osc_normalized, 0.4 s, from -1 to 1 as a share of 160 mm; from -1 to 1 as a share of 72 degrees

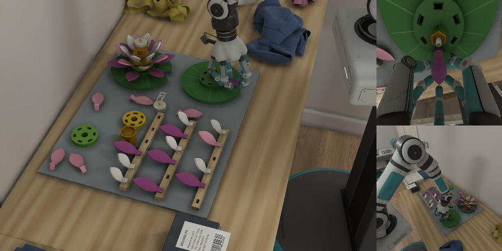R 433 -70 73, -19 17 -97, -97 11 21, 44, tips 0 -35 146, 33 -12 146, 11 16 146, -21 30 147, -19 -6 146. Base. Camera 556 1301 1246, 0 -71 -71, -100 -3 3

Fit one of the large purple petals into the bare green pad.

[-0.007, 0.002, -0.013, 0.000, 0.000, 0.000, 0.62, 0.000, 0.000, 0.000, 0.000, 0.000, 0.000, 0.000, 0.000, 0.000, 0.000, 0.000, 0.000, 0.000, 0.000, 0.000, 0.000, 0.000, 0.000]
